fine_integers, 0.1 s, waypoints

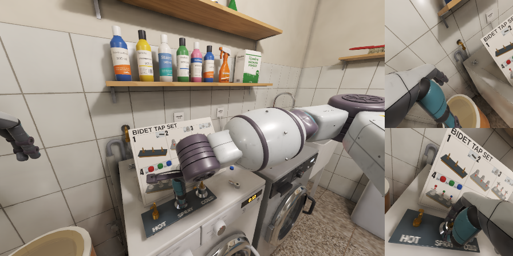R 595 -150 59, -1 2 -100, 98 -18 -1, 22, tips 21 34 153, 30 76 155, 5 77 154. L 642 223 263, 0 0 -100, -100 0 0, 119, tips 22 14 152, 30 -130 154, 6 -130 154. Base. Head -25 18. Camera 259 -40 433, 86 -40 -31, -42 -91 0
59528,-14957,5901,-23991,-20000,-102,2216,2072,3383,15327,3034,7622,15487,503,7657,15423,64224,22255,26251,-22225,22200,19,11900,2152,1364,15191,2991,-12960,15360,582,-13011,15448,0,0,0,-4369,3203

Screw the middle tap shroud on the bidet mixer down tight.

59487,-14915,5707,-28332,-13474,178,767,2485,5936,14502,2890,5995,14904,588,6765,15109,64244,22280,26210,-22229,22211,3,11900,2152,1364,15191,2991,-12959,15360,582,-13010,15449,1,2,1,-4369,3203
